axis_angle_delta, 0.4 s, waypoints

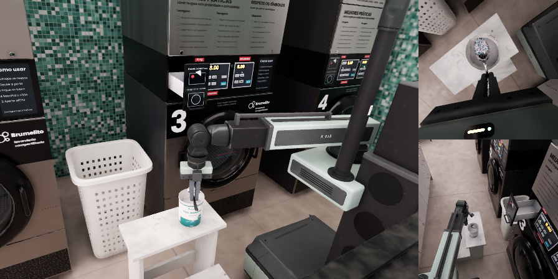R 230 603 669, 3 -2 -100, -37 -93 0, 7. Camera -522 1054 1331, 75 -50 -43, -52 -85 8

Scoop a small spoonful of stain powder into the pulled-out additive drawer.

position: -1.0 0.4 0.8; rotation: -0.37 -0.93 0.03 12.7; gripper: 0.0
